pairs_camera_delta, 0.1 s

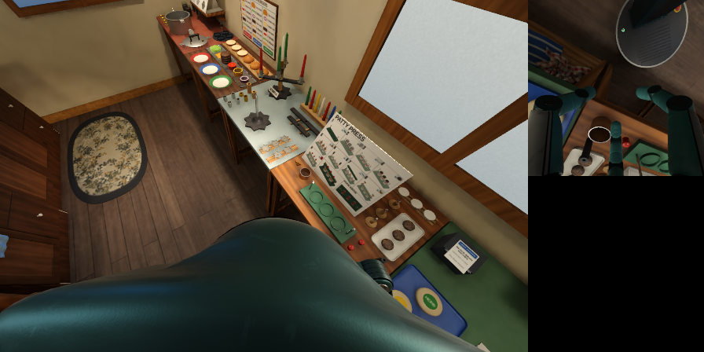R 320 429 621, 0 51 86, -52 -74 44, 70, tips 0 -43 152, 37 22 153, -37 22 153. Base. Camera 838, 0 -51 -86

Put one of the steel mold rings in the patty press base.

position x=+1 y=+0 z=+0 grip=+1 thumb thumb_x=+0 thumb_y=+0 thumb_z=+1 index index_x=+0 index_y=+0 index_z=+0 middle middle_x=+0 middle_y=+0 middle_z=+0 | base forward=+13 left=+0 turn_left=-2.1
